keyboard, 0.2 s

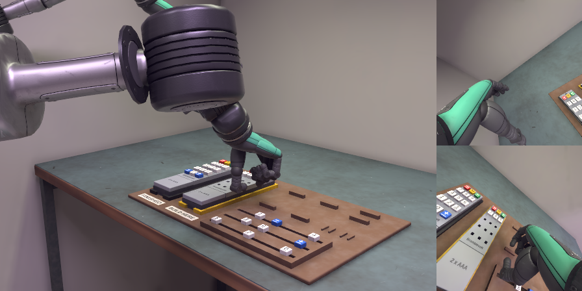R 62 334 892, 0 100 1, 74 0 68, 15, tips 18 27 106, 17 70 109, 6 44 74, -10 40 66, -21 40 59. L -108 98 1189, 0 100 0, -71 0 -70, 96, tips 15 12 123, 21 -106 124, 4 -106 125, -13 -107 122, -28 -104 102. Base. Camera 378, 0 26 96, 100 1 0

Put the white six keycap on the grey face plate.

R> d6 r1 s47 x1
